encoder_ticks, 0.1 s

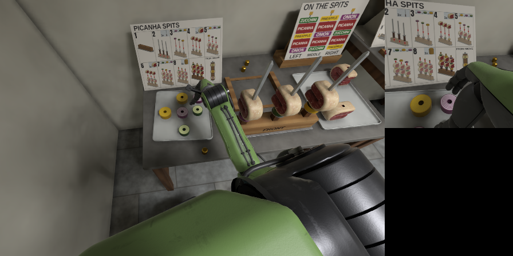R joints 7 13 112 -72 58, 557 -233 113, 37 31 -88, 71 -70 5, 66, tips 15 6 125, 24 88 126, 6 88 125, -10 40 66. Torso joints 667. Base. Camera 111 -27 685, 46 -20 -87, -40 -92 0
2126,2198,3318,1226,2705,66,15,6,125,24,88,126,6,88,125,-10,40,66,667,0,0,2048

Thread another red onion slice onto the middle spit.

2094,2150,3285,1275,2660,66,15,6,125,24,88,126,6,88,125,-10,40,67,667,0,0,2048
